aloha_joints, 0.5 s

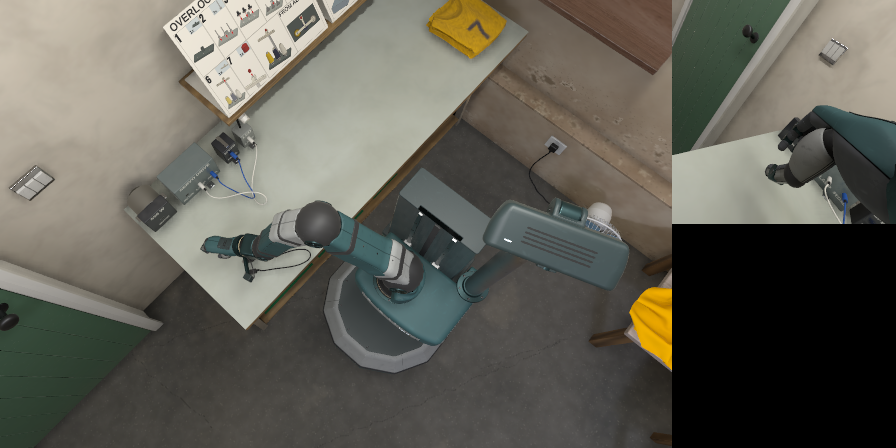R joints 61 32 126 -38 5, 346 -486 102, 23 -32 -92, 39 -84 39, 15, tips 16 24 124, 16 65 125, 6 43 74. Torso joints 612. Base. Camera 372 73 1583, -22 -21 -95, -66 75 -2
[1.069, 0.557, 2.202, -0.660, 0.080, 0.16, 0.016, 0.024, 0.124, 0.016, 0.065, 0.125, 0.006, 0.043, 0.074, 0.612, 0.000, 0.000, 0.000]

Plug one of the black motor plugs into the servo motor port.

[1.170, 0.730, 2.403, -1.190, 0.752, 0.17, 0.016, 0.025, 0.124, 0.016, 0.069, 0.126, 0.007, 0.043, 0.074, 0.612, 0.000, 0.000, 0.001]
